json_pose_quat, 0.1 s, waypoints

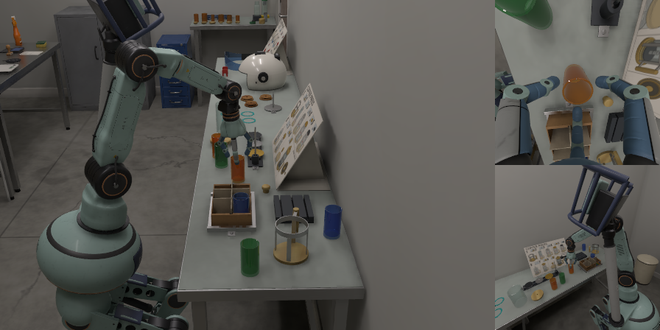R 391 197 102, 11 5 -99, 82 -57 6, 63, tips 0 -40 146, 34 20 147, -34 20 146. Base. Camera 291 -1430 878, 8 89 -45, 100 -9 -1
{"arm": {"position": [0.391, 0.197, 0.102], "rotation": [0.004, 0.884, 0.464, 0.060], "gripper": 0.063, "thumb": [0.000, -0.040, 0.146], "index": [0.034, 0.020, 0.147], "middle": [-0.034, 0.020, 0.146]}, "base": [0.000, 0.000, 0.000]}

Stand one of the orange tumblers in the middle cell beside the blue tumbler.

{"arm": {"position": [0.391, 0.197, 0.091], "rotation": [0.003, 0.882, 0.468, 0.056], "gripper": 0.064, "index": [0.034, 0.020, 0.146]}}
